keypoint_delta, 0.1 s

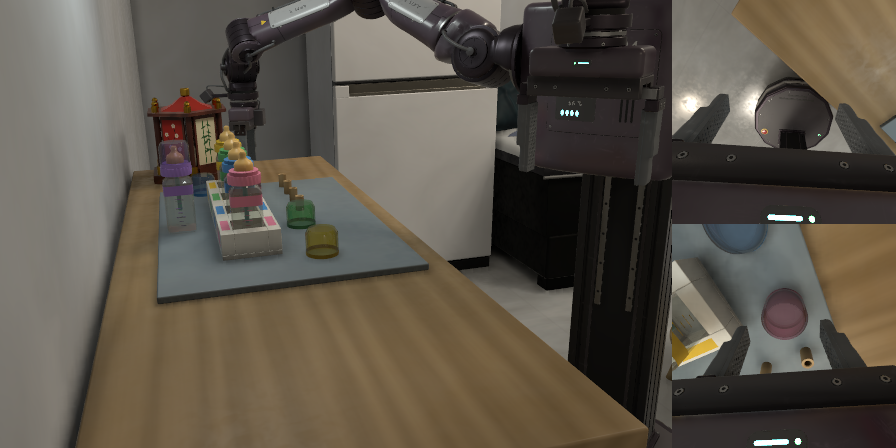R -213 297 1475, 0 100 0, 10 0 99, 72. L 254 154 669, 0 100 0, -77 0 63, 110. Base. Camera 384, -1 30 95, 100 3 0

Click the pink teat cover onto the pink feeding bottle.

R500507500 L500500500 B500500500
